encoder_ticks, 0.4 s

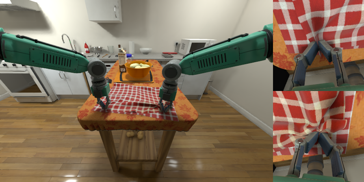R joints 126 22 50 101 -58 -64 85, 497 -148 915, 0 0 -100, -44 -90 0, 4. L joints 125 25 51 98 -60 -67 55, 514 174 920, 0 0 -100, -3 -100 0, 3. Torso joints 229. Base. Head 0 32. Camera 134 1 1254, 85 0 -53, 0 -100 0
3482,2295,2622,3194,1384,1324,3020,4,3467,2331,2634,3166,1365,1289,2669,3,229,0,0,2048,2049,2407

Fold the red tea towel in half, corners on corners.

3484,2295,2622,3193,1386,1322,3018,0,3469,2331,2634,3166,1367,1287,2668,0,229,0,0,2048,2050,2407
